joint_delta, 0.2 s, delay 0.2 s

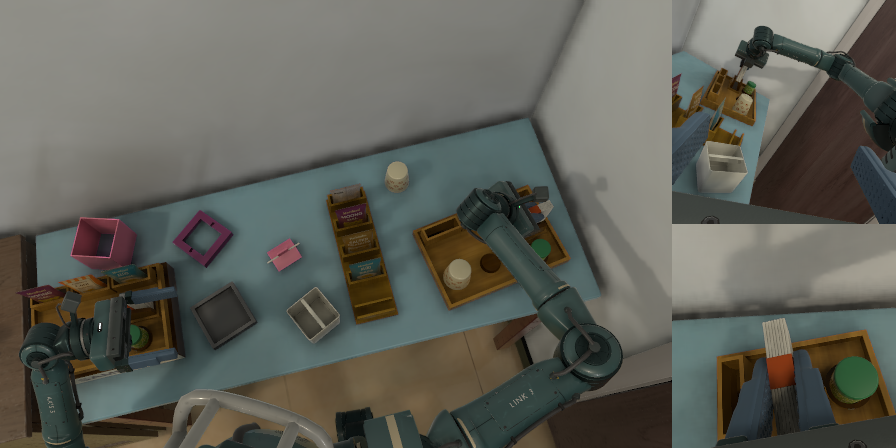R joints 89 77 -99 94 -135 89 101, 445 -606 120, 9 -70 -71, -99 -16 4, 16. L joints 22 30 0 123 -65 79 -19, 356 104 288, -3 -100 -7, -95 1 32, 110. Torso joints 399. Base. Camera 89 -195 1236, 36 -1 -93, -23 -97 -7

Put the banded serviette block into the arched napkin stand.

R488492465490494464529498 L497499500500499501497500 T502 B500500500
